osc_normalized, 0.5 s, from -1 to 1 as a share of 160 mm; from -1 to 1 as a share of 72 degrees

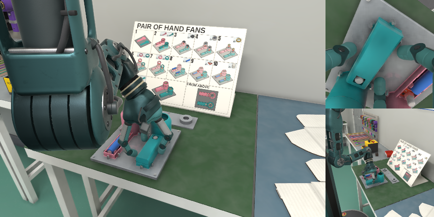R 257 95 36, 2 -2 -100, -43 90 -3, 60, tips 0 -44 152, 31 18 151, -30 18 151. Base. Camera -22 -266 422, 59 62 -51, 72 -69 0

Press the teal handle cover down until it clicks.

[0.012, -0.032, 0.161, 0.015, 0.016, 0.000, 0.66, 0.000, 0.132, -0.003, -0.121, -0.071, 0.000, 0.122, -0.071, -0.001, 0.000, 0.000, 0.000]
